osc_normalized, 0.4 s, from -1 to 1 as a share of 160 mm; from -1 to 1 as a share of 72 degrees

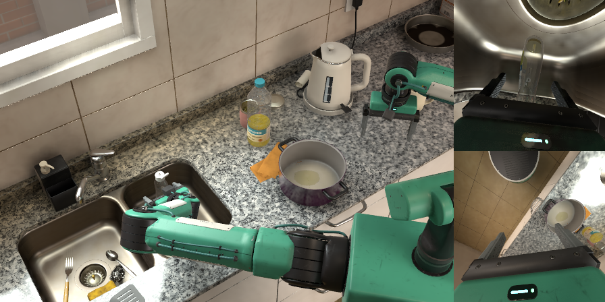R 491 91 1256, 0 0 -100, 0 100 0, 108. L 504 758 842, 61 62 -49, -71 70 1, 100. Camera -682 247 2372, 67 16 -72, 21 -98 -2

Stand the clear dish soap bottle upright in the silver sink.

[0.000, 0.000, 0.000, 0.000, 0.000, 0.000, -0.96, -0.019, -0.029, 0.060, -0.001, 0.002, 0.000, -0.91]
